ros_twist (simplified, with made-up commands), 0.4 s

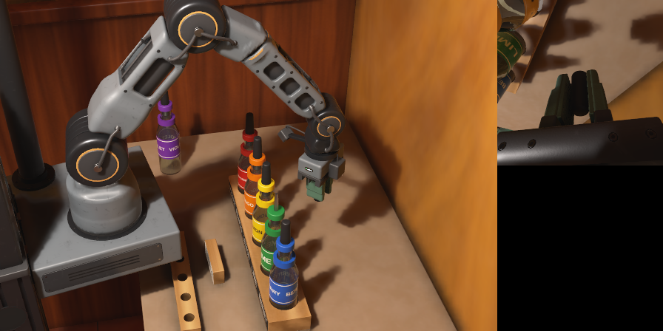R 491 -81 181, 1 0 -100, 84 55 1, 19. Base. Camera -74 -1098 1178, 29 72 -63, 93 -37 0

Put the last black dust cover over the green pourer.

twist: {linear: {x: -0.151, y: -0.066, z: 0.168}, angular: {x: 0.00, y: 0.00, z: 0.43}}
gripper: {position: 0.016}
cmd_vel: {linear: {x: 0.000, y: 0.000}, angular: {z: 0.000}}
